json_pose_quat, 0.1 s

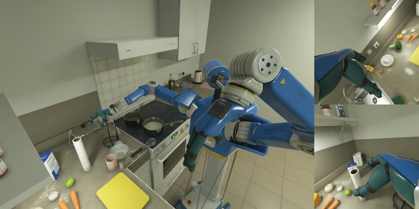R 676 -475 352, 72 29 -64, 43 -90 8, 80, tips 15 -1 125, 21 94 126, 4 94 125. L 549 269 637, 0 0 -100, -100 0 0, 96, tips 15 12 123, 21 -106 124, 4 -106 125. Base. Camera 793 416 910, -51 -72 -47, -81 59 -3
{"right": {"position": [0.676, -0.475, 0.352], "rotation": [0.060, -0.878, -0.214, -0.423], "gripper": 0.080, "thumb": [0.015, -0.001, 0.125], "index": [0.021, 0.094, 0.126], "middle": [0.004, 0.094, 0.125]}, "left": {"position": [0.549, 0.269, 0.637], "rotation": [0.001, 0.708, -0.707, -0.001], "gripper": 0.096, "thumb": [0.015, 0.012, 0.123], "index": [0.021, -0.106, 0.124], "middle": [0.004, -0.106, 0.125]}, "base": [0.000, 0.000, 0.000]}

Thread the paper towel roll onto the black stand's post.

{"right": {"position": [0.694, -0.507, 0.314], "rotation": [0.066, -0.872, -0.138, -0.464], "thumb": [0.015, 0.000, 0.125], "index": [0.021, 0.095, 0.125], "middle": [0.004, 0.095, 0.125]}}
